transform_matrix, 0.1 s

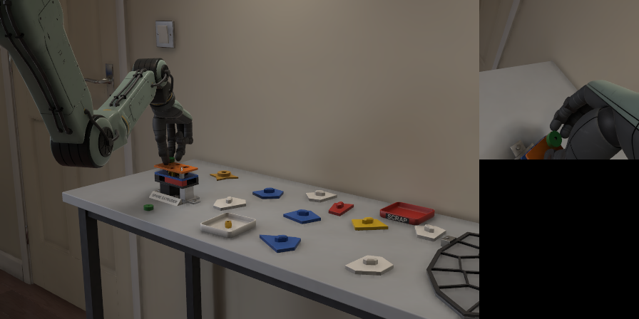R 655 314 103, 0 0 -100, 92 40 0, 28, tips 20 32 148, 31 79 150, 8 79 150, -13 48 80. Camera -401 -961 499, 70 68 -24, 69 -72 -1
matrix: -0.396 0.918 0.000 0.655 0.918 0.396 -0.002 0.314 -0.001 -0.001 -1.000 0.103; gripper: 0.028; thumb: 0.020 0.032 0.148; index: 0.031 0.079 0.150; middle: 0.008 0.079 0.150; ring: -0.013 0.048 0.080

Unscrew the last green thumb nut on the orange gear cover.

matrix: -0.396 0.918 0.000 0.655 0.918 0.396 -0.001 0.314 -0.001 0.000 -1.000 0.102; gripper: 0.021; thumb: 0.020 0.035 0.148; index: 0.031 0.074 0.150; middle: 0.008 0.074 0.150; ring: -0.014 0.049 0.079
